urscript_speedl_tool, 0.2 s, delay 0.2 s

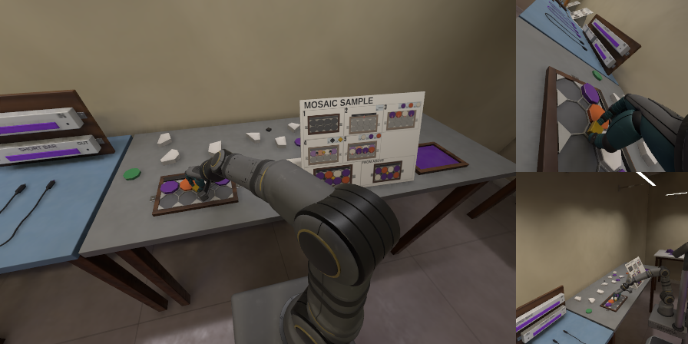R -204 466 414, -19 97 12, -82 -23 53, 8, tips 13 25 104, 13 54 105, 5 38 53. Base. Head -12 44. Camera 1345, 0 69 72, 100 0 0

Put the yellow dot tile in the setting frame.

speedl(in_tool([0.000, 0.000, 0.000, 0.00, 0.00, 0.00]), a=5)
rq_move(217)
set_thumb([-0.001, -0.011, 0.001])
set_index([-0.001, 0.012, 0.000])
set_middle([0.000, 0.000, 0.000])
set_base([0.000, 0.000, 0.00])
set_head([0.00, 0.00])
